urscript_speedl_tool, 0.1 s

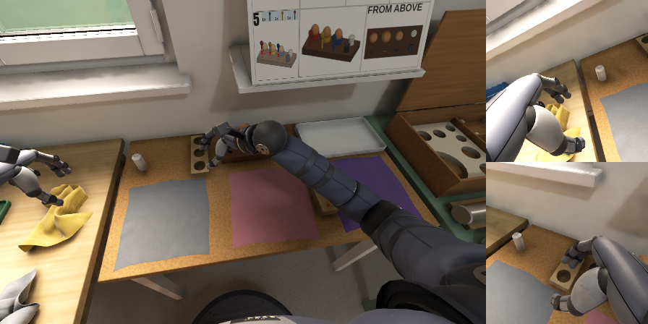R -101 466 386, -57 81 -14, -33 -7 94, 51, tips 15 14 124, 24 80 125, 6 80 125, -10 40 66, -21 39 60. L -400 398 247, 17 98 7, 35 1 -94, 65, tips 15 -7 124, 24 -87 125, 6 -87 125, -10 -40 66, -21 -39 59. Base. Head -10 52. Camera 609, 0 79 62, 100 0 0

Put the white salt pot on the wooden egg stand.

speedl(in_tool([0.115, 0.075, 0.129, 0.01, 0.04, 0.01]), a=5) # right
rq_move(119) # right
set_thumb([0.000, 0.000, 0.000]) # right
set_index([0.000, 0.000, 0.000]) # right
set_middle([0.000, 0.000, 0.000]) # right
set_ring([0.000, 0.000, 0.000]) # right
set_little([0.000, 0.000, 0.000]) # right
speedl(in_tool([-0.032, 0.012, -0.015, -0.02, -0.03, 0.05]), a=5) # left
rq_move(81) # left
set_thumb([0.000, 0.000, 0.000]) # left
set_index([0.000, 0.000, 0.000]) # left
set_middle([0.000, 0.000, 0.000]) # left
set_ring([0.000, 0.000, 0.000]) # left
set_little([0.000, 0.000, 0.000]) # left
set_base([0.000, 0.000, 0.00])
set_head([0.00, 0.00])
